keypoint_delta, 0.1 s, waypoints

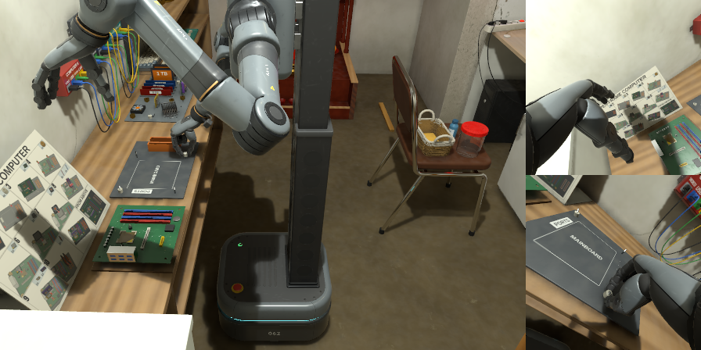R -270 836 1259, 0 100 1, -100 0 4, 1, tips 17 33 123, 24 57 125, 6 45 65, -13 42 58. L -370 399 802, 0 100 0, 100 0 0, 96, tips 17 13 122, 29 -106 123, 6 -107 125, -18 -107 121. Base. Camera 872, 0 60 80, 100 0 0

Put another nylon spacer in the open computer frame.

R500507501495499499504499499t501506499i500494498m500500500r500499500 B500500499
